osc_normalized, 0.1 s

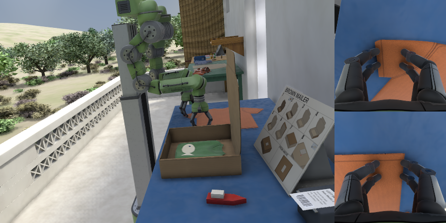R 292 -217 16, 0 0 -100, -100 0 0, 45, tips 18 -30 147, 18 31 147, -18 31 147, -18 -30 146. L 215 66 17, 0 0 -100, 86 52 0, 46, tips 18 31 146, 18 -31 147, -18 -31 146, -18 31 146. Base. Camera 337 -1742 544, -14 95 -26, 99 12 -12

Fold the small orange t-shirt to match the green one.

[0.004, -0.001, -0.002, 0.000, 0.000, 0.000, 0.37, 0.000, 0.021, 0.000, 0.000, -0.016, 0.000, 0.000, -0.016, 0.000, 0.000, 0.015, -0.001, 0.003, 0.002, -0.003, 0.000, 0.000, 0.000, 0.34, 0.000, -0.015, 0.001, 0.000, 0.016, 0.000, 0.000, 0.016, 0.000, 0.000, -0.020, -0.001, 0.000, 0.000, 0.000]
